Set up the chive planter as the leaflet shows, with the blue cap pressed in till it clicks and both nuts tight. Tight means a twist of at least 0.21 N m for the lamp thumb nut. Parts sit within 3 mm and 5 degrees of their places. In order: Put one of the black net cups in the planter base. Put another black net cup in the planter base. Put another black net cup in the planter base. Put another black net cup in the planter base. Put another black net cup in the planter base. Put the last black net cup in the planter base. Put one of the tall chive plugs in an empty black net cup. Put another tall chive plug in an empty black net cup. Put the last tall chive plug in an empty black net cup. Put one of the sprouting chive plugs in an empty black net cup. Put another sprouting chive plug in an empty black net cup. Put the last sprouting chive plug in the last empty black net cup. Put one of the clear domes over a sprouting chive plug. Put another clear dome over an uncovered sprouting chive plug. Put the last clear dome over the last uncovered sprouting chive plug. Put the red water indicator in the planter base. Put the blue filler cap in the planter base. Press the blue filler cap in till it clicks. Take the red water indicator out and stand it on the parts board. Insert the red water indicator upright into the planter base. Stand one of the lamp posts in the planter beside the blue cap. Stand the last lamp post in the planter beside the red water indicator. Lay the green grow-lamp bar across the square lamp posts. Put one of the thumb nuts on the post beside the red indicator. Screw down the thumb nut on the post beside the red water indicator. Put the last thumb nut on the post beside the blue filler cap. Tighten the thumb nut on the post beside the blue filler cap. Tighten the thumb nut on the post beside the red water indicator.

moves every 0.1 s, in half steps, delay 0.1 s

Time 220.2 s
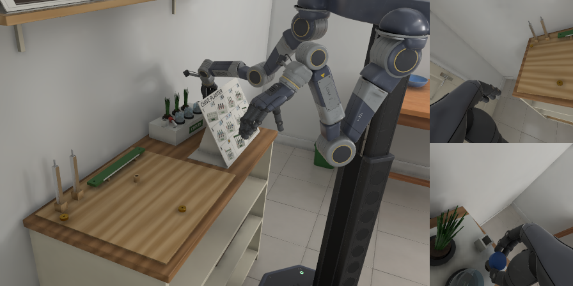C527 R501679727500600500513500599026t515526624i524567625m507567625r490542558l478541552e558616649 L541611500500600500594500535096t515512623i521394624m504394625r487393622l472396602e600628512

R503506499
R505518498
R505524498
R505524498
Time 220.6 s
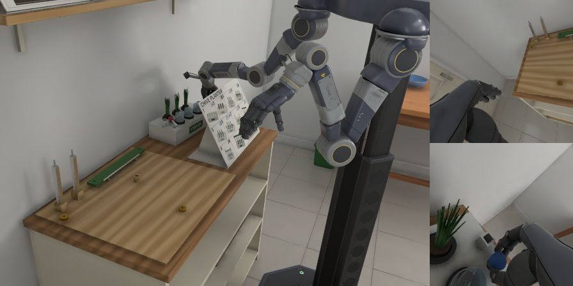C527 R501683727500600500513500599026t515526624i524567625m507567625r490542558l478541552e557616650 L541611500500600500594500535096t515512623i521394624m504394625r487393622l472396602e600628512

R503516497
R503506497
Rt502507498i499495499
hold
